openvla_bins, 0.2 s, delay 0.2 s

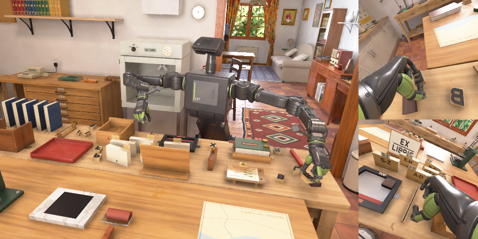R -174 25 1458, 25 95 20, -23 26 -94, 31, tips 16 15 107, 16 78 107, 6 43 74, -10 40 66, -21 39 60. L 518 241 1065, -30 92 25, -11 -29 95, 23, tips 17 -20 107, 17 -73 107, 6 -44 63, -10 -41 57, -22 -41 52. Base. Camera 643, 3 -93 -36

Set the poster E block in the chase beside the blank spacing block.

128 128 128 128 128 128 83 128 128 128 128 128 128 128 128 128 128 128 128 128 128 128 99 100 140 122 130 127 22 128 128 128 128 128 128 128 128 128 127 127 127 128 128 128 128 128 128
